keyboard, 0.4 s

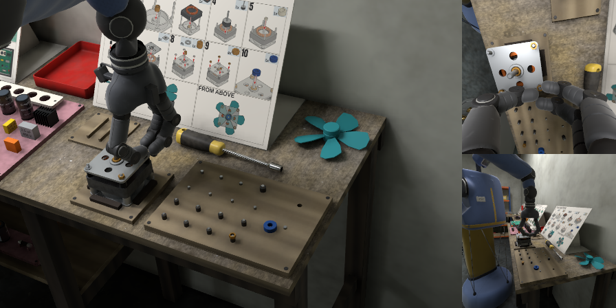R -201 703 916, 0 100 0, 63 1 77, 0, tips 0 -12 159, 15 13 161, -15 5 157. Camera 766, -5 62 79, 100 7 0

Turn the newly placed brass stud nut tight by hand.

> w1 q5 z2 thumb 0 -8 4 index 0 12 4 middle 0 3 0
